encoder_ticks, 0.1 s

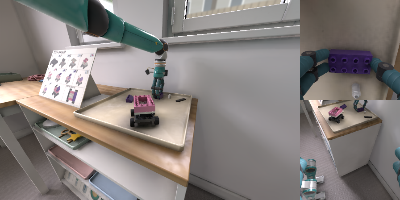R joints 17 68 44 118 128 -89 49, 364 -303 294, 22 82 -52, 97 -23 5, 126, tips 0 -75 146, 12 74 147, -12 74 147. L joints 96 59 -79 56 -85 79 30, 635 355 30, -1 1 -100, 97 22 -1, 58, tips 0 38 145, 12 -38 147, -12 -37 146. Torso joints 406. Base. Head 38 22. Camera 172 57 211, 73 57 -37, 62 -79 0
2236,2825,2552,3394,3502,1040,2604,126,0,-75,146,12,74,147,-12,74,147,3141,2723,1154,2683,1077,2944,2394,58,0,38,145,12,-38,147,-12,-37,146,406,0,0,2048,2481,2298

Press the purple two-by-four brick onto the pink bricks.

2236,2825,2553,3394,3502,1040,2604,126,0,-75,146,12,74,147,-12,74,147,3142,2723,1154,2683,1077,2944,2394,43,0,7,136,12,-13,141,-12,-13,141,406,0,0,2048,2481,2298
